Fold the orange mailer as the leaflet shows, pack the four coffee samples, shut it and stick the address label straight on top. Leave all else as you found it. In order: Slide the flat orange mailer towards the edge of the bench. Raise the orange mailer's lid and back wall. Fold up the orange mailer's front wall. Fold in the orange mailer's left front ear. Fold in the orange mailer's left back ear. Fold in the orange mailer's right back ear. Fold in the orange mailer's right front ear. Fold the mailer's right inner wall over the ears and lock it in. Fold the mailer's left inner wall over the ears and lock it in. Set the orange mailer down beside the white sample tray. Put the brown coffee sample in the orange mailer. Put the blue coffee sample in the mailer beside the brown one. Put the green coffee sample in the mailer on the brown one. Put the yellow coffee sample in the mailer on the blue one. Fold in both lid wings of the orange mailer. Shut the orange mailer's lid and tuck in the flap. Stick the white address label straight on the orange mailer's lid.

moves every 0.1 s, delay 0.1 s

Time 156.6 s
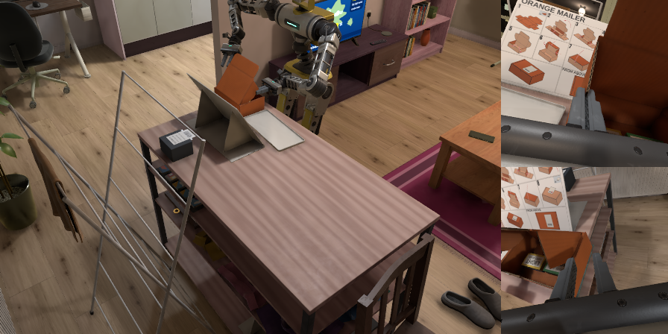C539 R465762797467556424412511546025e479714909 L506771739422497438438495578002e579748712

R500475499519506488500
R504470499522509487500 L500500500
R508463499525514486540
R512459497527517486540
R516459495528517487540e479463430
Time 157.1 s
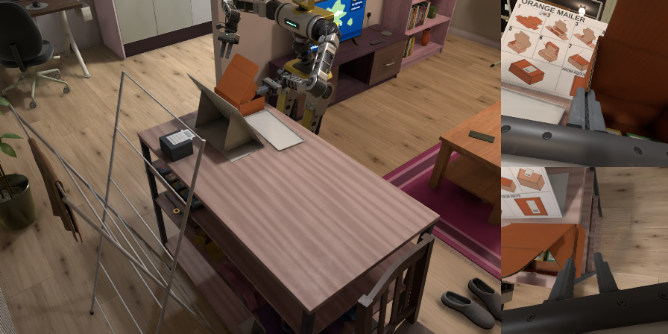C539 R465747796475585454422510562043e467706892 L506771739422497438438496578002e579748712

R524470483521513490535
R534484469511508493500
R539495460504505495500
R540499457502505496500
R540504457502504497500
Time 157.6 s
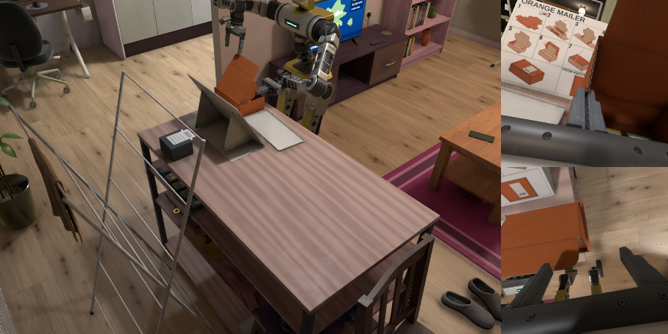C539 R482734782485598488438500578100e462692850 L506771739422497438438495578002e579748712

R539508458502503497500e514494445
R531514466502502497500
R520520477500501499500
R509517488
R501512492
